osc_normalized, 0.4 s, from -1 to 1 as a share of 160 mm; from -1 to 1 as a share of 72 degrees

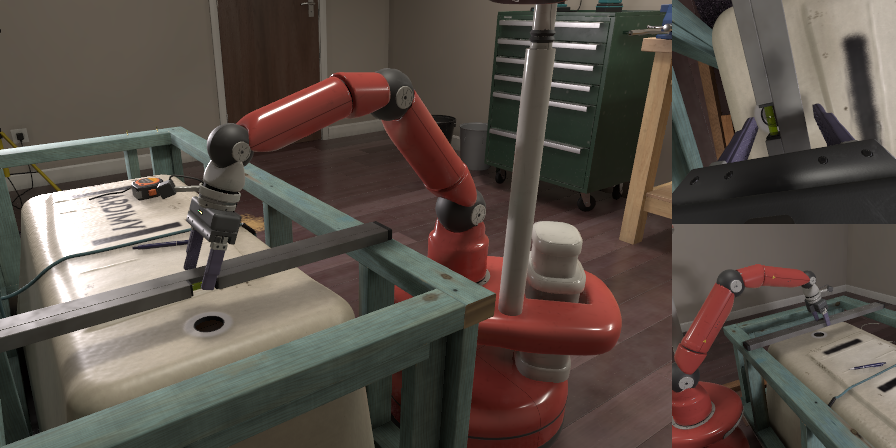R 498 495 606, 24 25 -94, 71 -70 0, 78. Camera 83 1270 1036, 20 -90 -38, -98 -21 -1

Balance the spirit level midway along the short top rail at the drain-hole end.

[0.010, 0.010, -0.039, 0.000, 0.000, 0.000, -0.41]
